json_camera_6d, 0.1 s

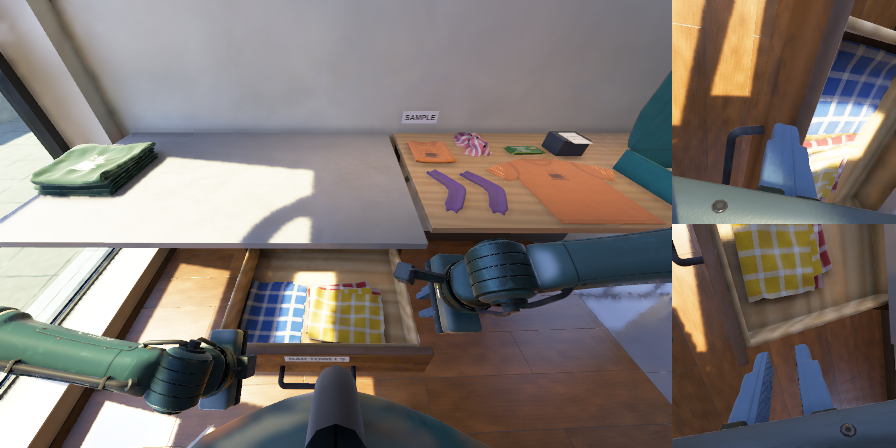R 165 149 476, -10 45 89, 0 -89 45, 21. L -173 274 515, 11 39 92, 0 -92 39, 0. Base. Head 0 41. Camera 1337, 0 -75 -66
{"right": {"position": [0.165, 0.149, 0.476], "rotation": [-0.995, -0.041, -0.086, -0.002, -0.891, 0.454], "gripper": 0.021}, "left": {"position": [-0.173, 0.274, 0.515], "rotation": [-0.994, 0.045, 0.098, -0.003, -0.921, 0.390], "gripper": 0.000}, "base": [0.000, 0.000, 0.000], "head": [-0.001, 0.722]}

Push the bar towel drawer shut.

{"right": {"position": [0.165, 0.149, 0.476], "rotation": [-0.995, -0.041, -0.086, -0.002, -0.891, 0.454], "gripper": 0.021}, "left": {"position": [-0.176, 0.298, 0.531], "rotation": [-0.994, 0.044, 0.099, -0.003, -0.927, 0.374], "gripper": 0.000}, "base": [0.000, 0.000, 0.000], "head": [-0.001, 0.723]}
